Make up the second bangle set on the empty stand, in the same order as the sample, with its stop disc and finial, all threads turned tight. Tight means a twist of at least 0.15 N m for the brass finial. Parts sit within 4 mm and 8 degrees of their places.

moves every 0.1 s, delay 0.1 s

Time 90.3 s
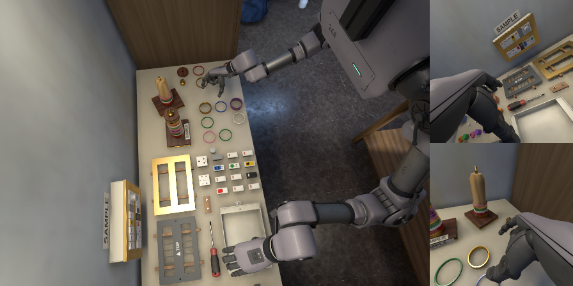C569 R498744410473587459421504561049t515503624i524590626m505544574r489540566l473538559e604674427 L520702244500600500595500530096t515512623i526395624m505394625r484394622l460398603e619674272

R552515488501505499500
R549515489501504499500
R541517491500503500500
R528518494500502500500
R515516497
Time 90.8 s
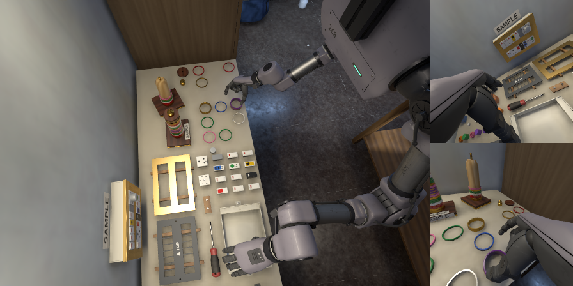C569 R523753406471588463426503567049t515503624i524590626m505544574r489540566l473538559e621666421 L521702244500600500595500530096t515512623i526395624m505394625r484394622l460398603e619674272

R505511499
R501506500499500500500
hold
hold
hold
hold
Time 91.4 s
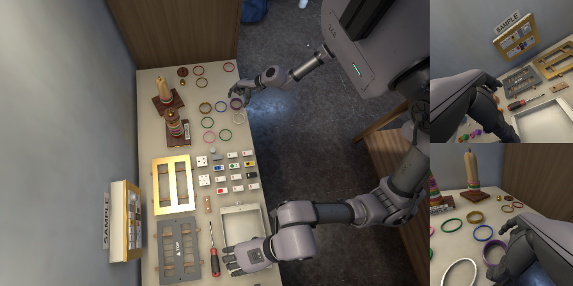C569 R526757405471588463426504567049t515503624i524590626m505544574r489540566l473538559e620666423 L520702244500600500595500530096t515512623i526395624m505394625r484394622l460398603e619674272

R499511499t500504496i500498498
R499520498t500508490i500495493
R499518498t500510487i500492489
R501510499t500510489i500491487
R501504499500500500500t500507495i500493492
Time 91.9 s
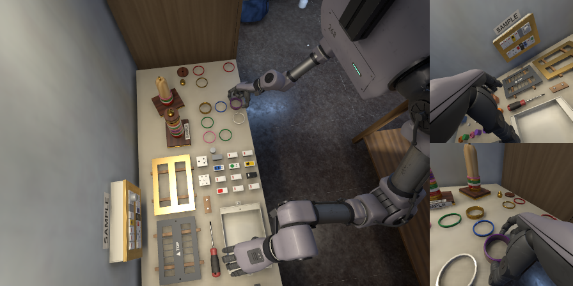C569 R526763405471588463426504568036t515512613i524582617m505544574r489540566l473538559e616668424 L520702244500600500595500530096t515512623i526395624m505394625r484394622l460398603e619674272

R500501500t500501503i500498504
Rt500503503i499493505m500500497r500500497l500500498
Rt501506502i499489503
R500497500t501508500m500500497r500500497l500500497
R501492500t501509499i499491498m500500497r500500497
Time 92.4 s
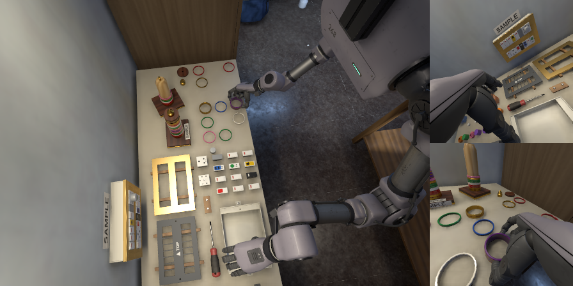C569 R526764405471588463426503568035t515513614i524581618m505544571r489540563l473538558e616669424 L520702244500600500595500530096t515512623i526395624m505394625r484394622l460398603e619674272

R500484499t501509498m500500497l500500498
R497476500m500500497r500500497l500500498
R487466501500498500500m500500497r500501497l500500498
R477458503500496501500
R469456503500494501500m500500497r500501497l500501498
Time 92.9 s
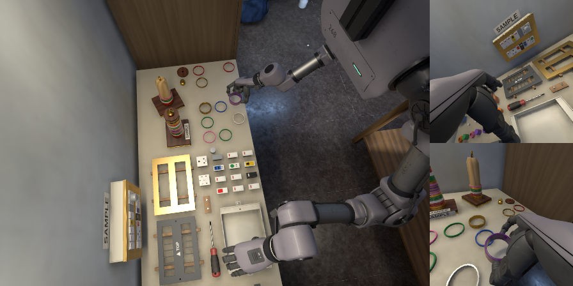C569 R522751405471588462425504566034t515514614i524582618m505544566r488541559l473538554e621666421 L521702244500600500595500530096t515512623i526395624m505394625r484394622l460398603e619674272

R465455503500493500500
R463458502500493500500
R461459502500493500500i499490498m500501498r500501499l500501498
R460461502500493500500
R458462503500493500500
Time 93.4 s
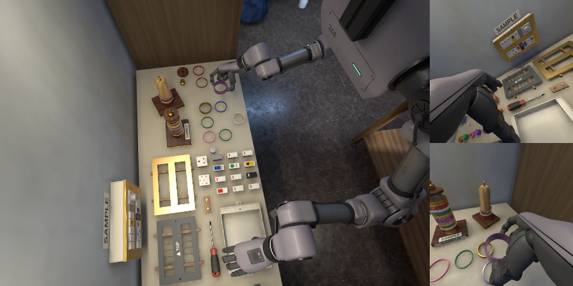C569 R503728405476588458417504556034t515514613i524582618m505545563r488542556l473539552e617669420 L520702244500600500595500530096t515512623i526395624m505394625r484394622l460398603e620674272

R456465504500493500500
R454467504500493501500
R452471504500493501500
R450475504500493500500
R447479504500494500500
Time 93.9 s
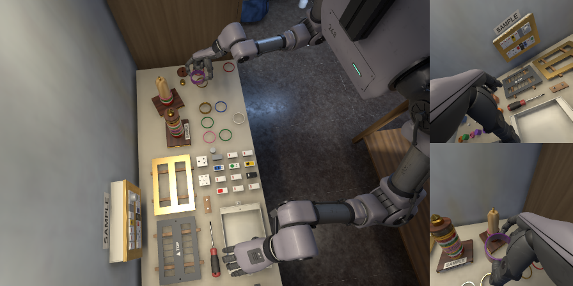C569 R479711406481587455411504545035t515514613i524581618m505545562r488543556l472539551e594677432 L521702244500600500595500530096t515512623i526395624m505394625r484394622l460398603e620674272

R447484504499494500500
R446491504499494500500
R446495505500495501500
R455500504500497501500
R464503503500498500500
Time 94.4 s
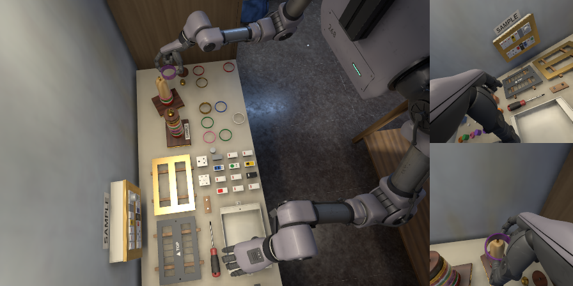C569 R451705407486587452406504535035t515514613i524581618m505545562r488543556l472539551e563678439 L520702244500600500595500530096t515512623i526395624m505394625r484394622l460398603e620674272

R476503502500498500500
R486502501
R494501501t502508499l500501500
hold
R500500499
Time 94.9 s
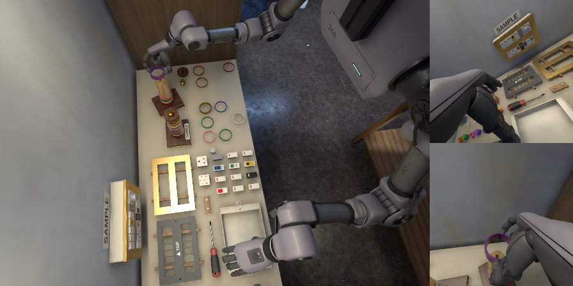C569 R441706407487587452405504532035t515513613i524581618m505545562r488543556l472540551e551676436 L520702244500600500595500530096t515512623i526395624m505394625r484394622l460398603e619674272

hold
hold
hold
R501511500498500501500
R502522500496500502500
R503530500496500502500
